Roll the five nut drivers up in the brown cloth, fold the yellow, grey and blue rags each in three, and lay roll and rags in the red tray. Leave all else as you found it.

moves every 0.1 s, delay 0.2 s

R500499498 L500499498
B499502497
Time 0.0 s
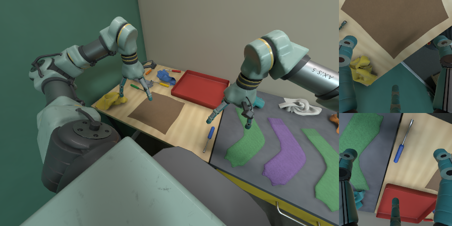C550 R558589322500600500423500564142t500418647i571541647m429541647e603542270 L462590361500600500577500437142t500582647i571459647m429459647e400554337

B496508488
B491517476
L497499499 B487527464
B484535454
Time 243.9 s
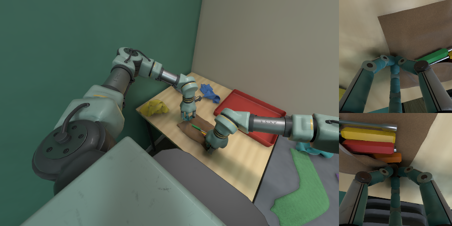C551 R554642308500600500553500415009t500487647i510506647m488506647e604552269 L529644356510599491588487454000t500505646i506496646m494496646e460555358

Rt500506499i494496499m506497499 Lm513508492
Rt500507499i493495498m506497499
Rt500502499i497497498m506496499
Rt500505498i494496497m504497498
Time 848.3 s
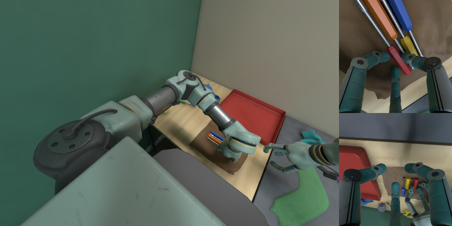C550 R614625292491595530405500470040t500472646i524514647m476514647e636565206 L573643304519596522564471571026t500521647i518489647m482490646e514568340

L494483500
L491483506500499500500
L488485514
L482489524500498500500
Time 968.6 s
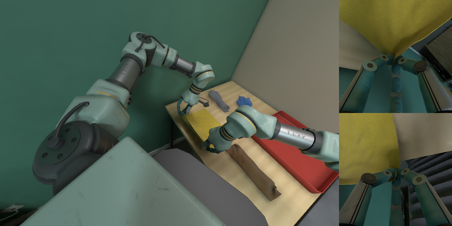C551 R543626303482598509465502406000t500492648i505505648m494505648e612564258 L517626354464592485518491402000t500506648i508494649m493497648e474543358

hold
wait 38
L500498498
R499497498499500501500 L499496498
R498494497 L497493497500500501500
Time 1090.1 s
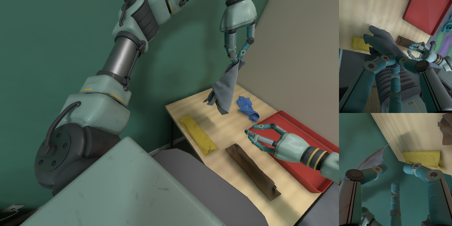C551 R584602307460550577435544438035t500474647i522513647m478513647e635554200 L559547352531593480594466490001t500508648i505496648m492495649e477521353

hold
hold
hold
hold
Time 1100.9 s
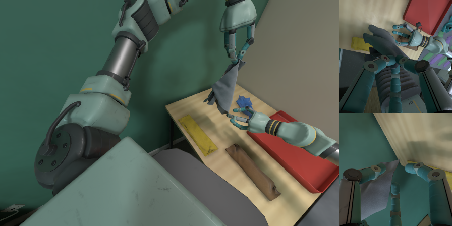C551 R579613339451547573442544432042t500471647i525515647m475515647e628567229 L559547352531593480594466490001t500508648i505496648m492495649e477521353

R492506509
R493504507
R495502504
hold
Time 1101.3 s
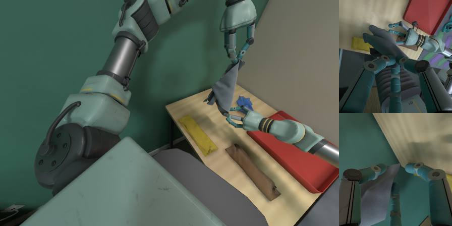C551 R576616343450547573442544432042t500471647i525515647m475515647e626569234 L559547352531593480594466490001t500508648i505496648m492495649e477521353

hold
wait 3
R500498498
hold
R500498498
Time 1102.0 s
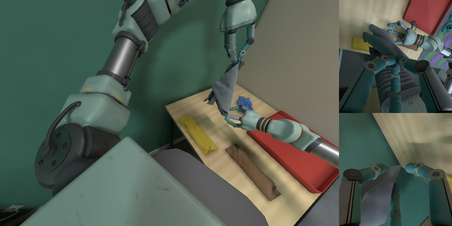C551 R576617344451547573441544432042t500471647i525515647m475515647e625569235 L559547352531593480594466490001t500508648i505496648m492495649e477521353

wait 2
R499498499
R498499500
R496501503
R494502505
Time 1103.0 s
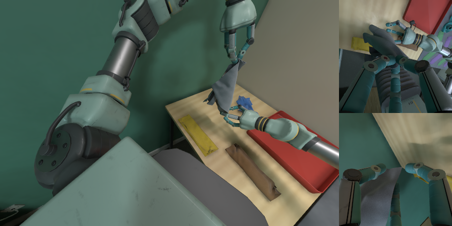C551 R575617345451547573442544432042t500471647i525515647m475515647e624570237 L559547352531593480594466490001t500508648i505496648m492495649e477521353

hold
R498499500
hold
hold
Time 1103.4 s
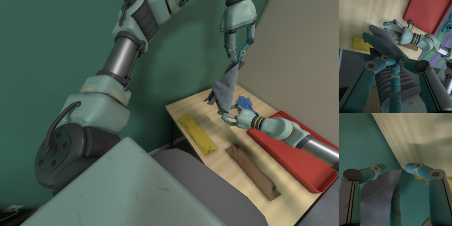C551 R573619347451547573442544432042t500471647i525515647m475515647e623571239 L559547352531593480594466490001t500508648i505496648m492495649e477521353

hold
Rt500505500i495497500m505497500
hold
Rt500505500
Rt500505500i495497500m505497500
Rt500505500i495497500m505497500
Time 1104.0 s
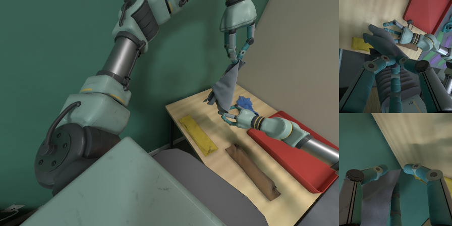C551 R573619348451547573441544432033t500476647i522513647m478513647e623571240 L559547352531593480594466490001t500508648i505496648m492495649e477521353

Rt500505500i495497500m505497500
Rt500505500i495497500m505497500
Rt500505500i495497500m505497500
Rt500505500i495497500m505497500
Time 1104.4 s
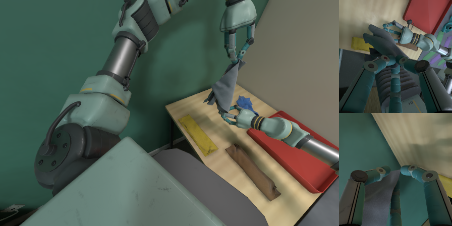C551 R573619348451547573441544432022t500481647i516510647m484510647e623571240 L559547352531593480594466490001t500508648i505496648m492495649e477521353

Rt500505500i495497500m505497500
Rt500505500i495497500m505497500
Rt500505500i495497500m505497500
Rt500505500i495497500m505497500
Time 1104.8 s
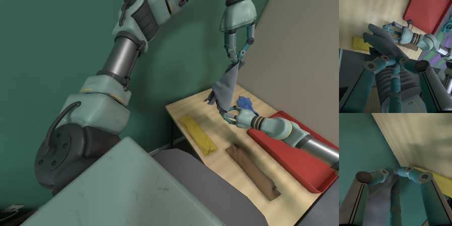C551 R573619348451547573441544432009t500487647i511506647m489506647e623571240 L559547352531593480594466490001t500508648i505496648m492495649e477521353

Rt500505500i494497499m506497499
Rt500506500i493496499m507496499
Rt500507499i492496498m508496498
Ri496498498m504498498
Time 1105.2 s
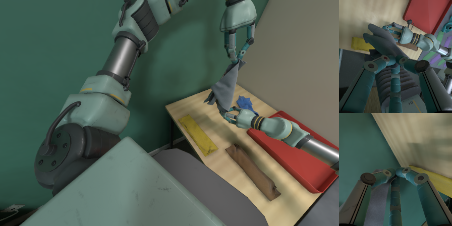C551 R573619348451547573441544432002t500491648i508505649m492505649e623571240 L559547352531593480594466490001t500508648i505496648m492495649e477521353

Rt500508496i489494494m511494494
Rt500512494i484491491m516491491
Rt500514492i481490488m520488488
hold
hold
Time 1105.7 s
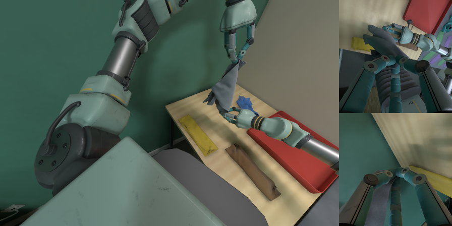C551 R573619348451547573441544432000t500494648i507502649m492506649e623571240 L559547352531593480594466490001t500508648i505496648m492495649e477521353

hold
hold
hold
hold
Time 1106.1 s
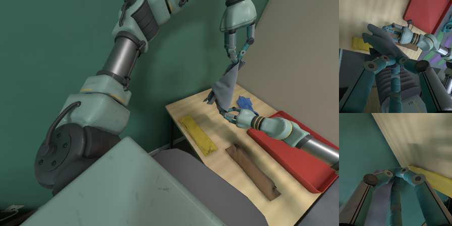C551 R573619348451547573441544432000t500493648i507502648m492505649e623571240 L559547352531593480594466490001t500508648i505496648m492495649e477521353

hold
hold
hold
hold
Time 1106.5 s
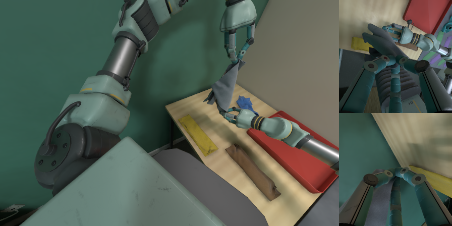C551 R573619348451547573441544432000t500493648i507502648m492505649e623571240 L559547352531593480594466490001t500508648i505496648m492495649e477521353

hold
hold
hold
hold
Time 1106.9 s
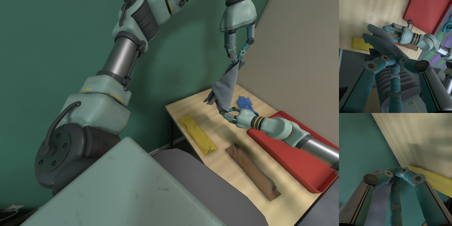C551 R573619348451547573441544432000t500493648i507502648m492505649e623571240 L559547352531593480594466490001t500508648i505496648m492495649e477521353

hold
hold
hold
hold
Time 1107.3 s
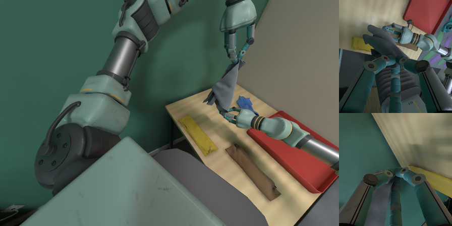C551 R573619348451547573441544432000t500493648i507502648m492505649e623571240 L559547352531593480594466490001t500508648i505496648m492495649e477521353

hold
hold
hold
hold
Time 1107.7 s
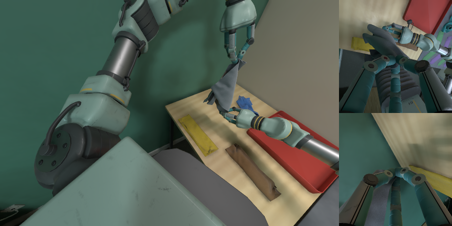C551 R573619348451547573441544432000t500493648i507502648m492505649e623571240 L559547352531593480594466490001t500508648i505496648m492495649e477521353

hold
hold
hold
hold
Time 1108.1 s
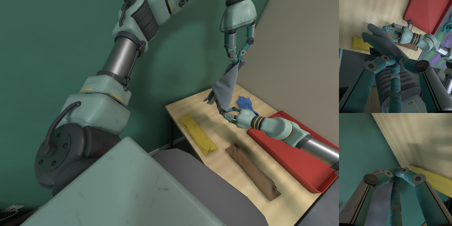C551 R573619348451547573441544432000t500493648i507502648m492505649e623571240 L559547352531593480594466490001t500508648i505496648m492495649e477521353

hold
hold
hold
hold
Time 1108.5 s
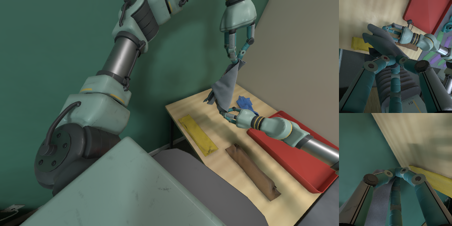C551 R573619348451547573441544432000t500493648i507502648m492505649e623571240 L559547352531593480594466490001t500508648i505496648m492495649e477521353

hold
hold
hold
hold
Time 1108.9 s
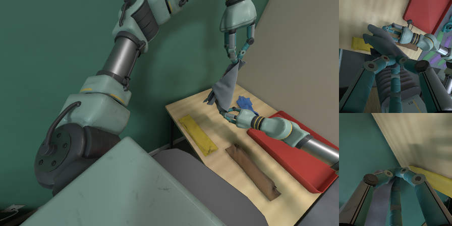C551 R573619348451547573441544432000t500493648i507502648m492505649e623571240 L559547352531593480594466490001t500508648i505496648m492495649e477521353

hold
hold
hold
hold
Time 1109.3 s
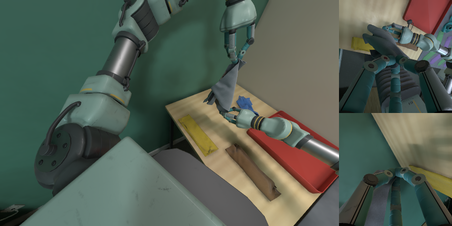C551 R573619348451547573441544432000t500493648i507502648m492505649e623571240 L559547352531593480594466490001t500508648i505496648m492495649e477521353

hold
hold
hold
hold
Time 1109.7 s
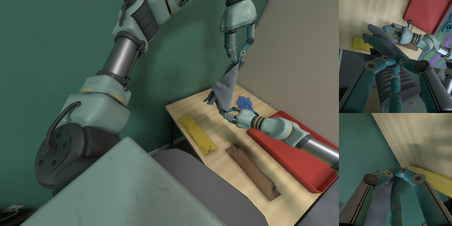C551 R573619348451547573441544432000t500493648i507502648m492505649e623571240 L559547352531593480594466490001t500508648i505496648m492495649e477521353

hold
hold
R500495495500500499500 L499502501500501500500
R502491491499500498500 L497506505499502500500
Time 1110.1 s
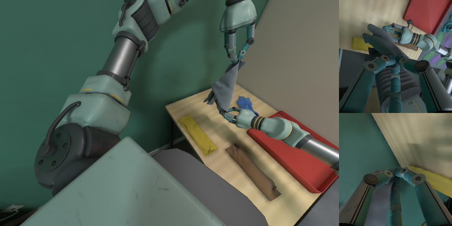C551 R573619348451547573441544432000t500493648i507502648m492505649e623571240 L559547352531593480594466490001t500508648i505496648m492495649e477521353

R504485485497500496500 L496512510499503501500
R505481482496500495500 L494515512499504501500
R505479480496500494500 L494517514499504501500
R505479480496500494500 L494518514499504501500
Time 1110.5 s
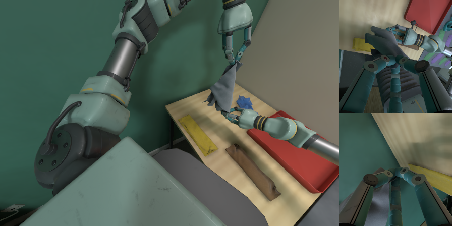C551 R574616344452550572443544431000t500493648i507502648m492505649e624567239 L558550355530593478593467488001t500508648i505496648m492495649e477522353

R504478480495500494500 L494517513499504501500
R504478481495500495500 L495518512499504501500
R503477483495500495500 L495517511499504500500
R503476484496499494500 L496517510499504500500
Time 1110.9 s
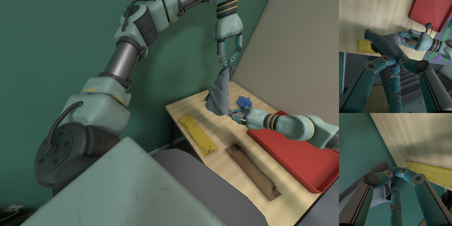C551 R577609338456557569446544429000t500493648i507502648m492505649e627552236 L556557360528593475593468483001t500508648i505496648m492495649e476526354

R503475485495499494500 L496517509499504500500
R502475485495499494500 L496517508498504501500
R502475486495499494500 L496517508498504501500
R502474486496499494500 L496516507499504500500
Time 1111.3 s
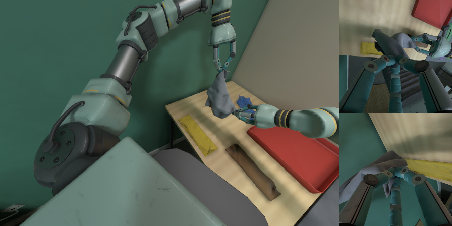C551 R579601332460564565449544426000t500493648i507502648m492505649e627540232 L555563364526592472592468479001t500508648i505496648m492495649e476529355

R502474486496499495500e496475494 L496517507499504500500
R502474486495499495500e496475493 L496517508499504500500
R502475486495499494500 L496517508498504501500
R502475487495499494500 L496516507499504500500
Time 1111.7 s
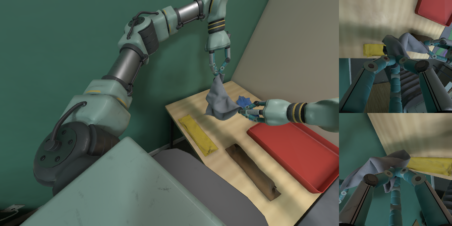C551 R580592328464570561453543423000t500493648i507502648m492505649e627530229 L554570367524592469591468475001t500508648i505496648m491495649e477532356

R502479488496499495500 L497513506499504500500
R502483491 L497510504
R500490494499500498500
R500495497499500499500
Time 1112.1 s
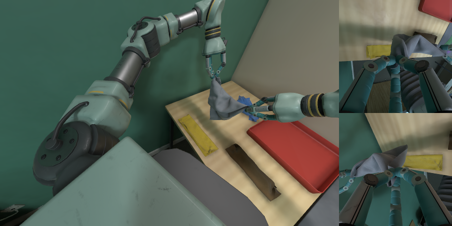C551 R581585323468576557457542420000t500493648i507502648m492505649e625521226 L553576370522591466590467471001t500508648i505496648m491495649e478535356

L499499499
hold
hold
hold
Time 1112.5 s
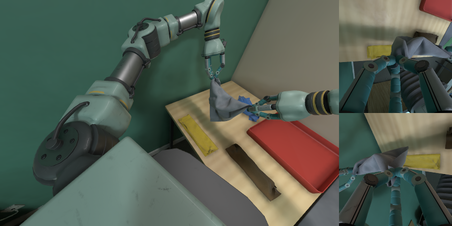C551 R581583322469577556457541419000t500493648i507502648m492505649e624519226 L552577371522591466590467471001t500508648i505496648m491495649e478536357

hold
hold
L500499497
hold
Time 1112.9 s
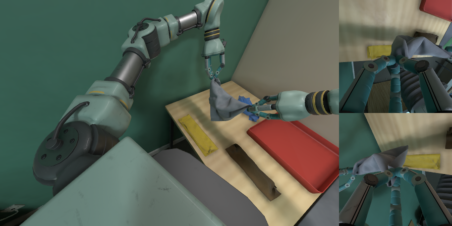C551 R581583322469577556457541419000t500493648i507502648m492505649e624519226 L552577371522591466590467471001t500508648i505496648m491495649e478536356

hold
hold
hold
hold
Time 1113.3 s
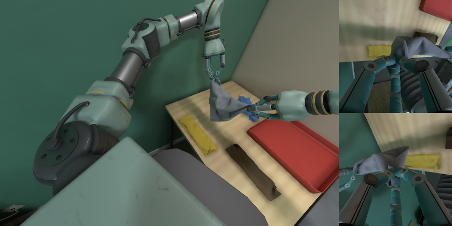C551 R581583323469577556457541419000t500493648i507502648m492505649e624519226 L553577371522591466590467471001t500508648i505496648m491495649e478536357

hold
hold
hold
hold
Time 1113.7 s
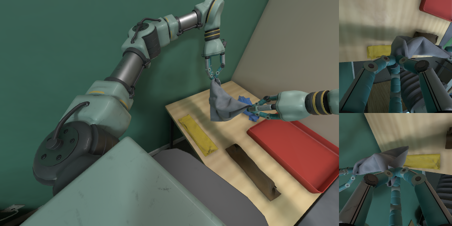C551 R581583323469577556457541419000t500493648i507502648m492505649e624519226 L553577371522591466590467471001t500508648i505496648m491495649e478536357

hold
R499494498500499499500 L501501495499501500500
R499488497499499498500 L503503491498501500500
R498479495498498497500 L506507486497500499500
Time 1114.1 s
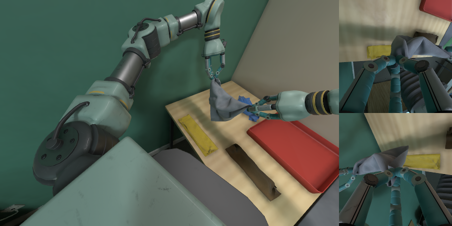C551 R581583323469577556457541419000t500493648i507502648m492505649e624519226 L553577371522591466590467471001t500508648i505496648m491495649e478536357

R498474494496498496500 L507509482496500498500
R498470494495497495500 L508511480496500498500
R498469494495497494500 L509511479495500498500
R498469494496497494500 L510512480496500498500
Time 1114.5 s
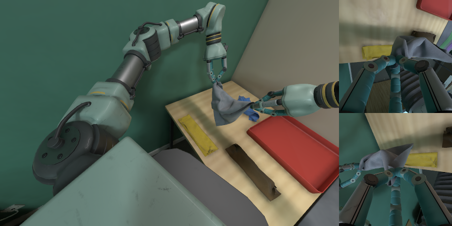C551 R581576321470580553461540417000t500493648i507502648m492506649e623515225 L555580366523590462589465471001t500508648i505496648m491495649e479538357

R499470494496497494500 L510512479495500498500
R499470494495497495500 L510512479495501498500
R499469494495497495500 L510512479495500498500
R498469494495497494500 L509512480496500498500
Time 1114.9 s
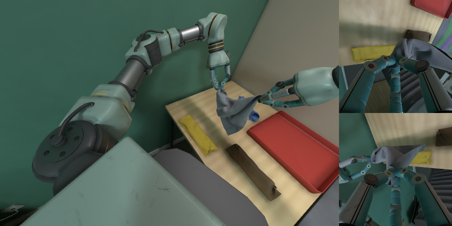C551 R581566319474584547467538414000t500494648i507502649m492506650e619508225 L559585359525587457589462474001t500508648i505496648m491495649e479544357

R498471494496497494500 L509511481496500498500
R498476494497498495500 L507508484
R498482495498498497500 L505506487497500499500
R499489497
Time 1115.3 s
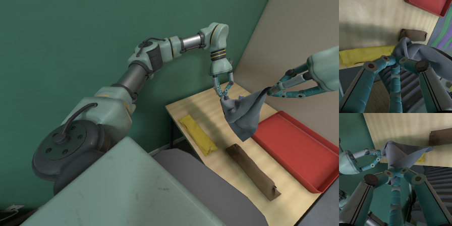C551 R581555317479589541473535410000t500494648i507502649m492506650e614501225 L562589352526584452588458475001t500508648i505496647m491495649e480549358

L501501496
R500498499
hold
hold
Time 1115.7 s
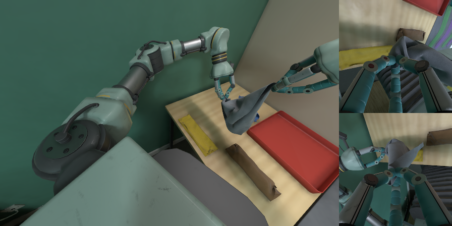C551 R581552317480590540474534410000t500494648i507502649m492506650e612498225 L564591350527583451587457476001t500508648i505496647m491495649e481551358

hold
hold
R500500499
hold
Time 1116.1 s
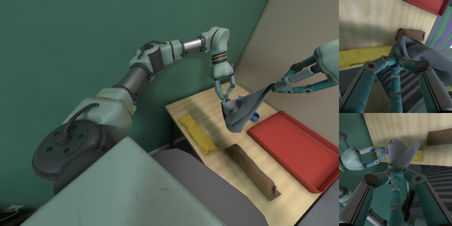C551 R581552317480590540474534410000t500494648i507502649m492506650e612498225 L564591350527583451587457476001t500508648i505496647m491495649e481551357

hold
hold
hold
hold
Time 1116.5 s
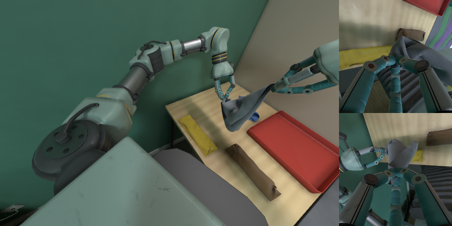C551 R581552317480590540474534410000t500494648i507502649m492506650e612498225 L564591350527583451587457476001t500508648i505496647m491495649e481551357

hold
hold
hold
hold
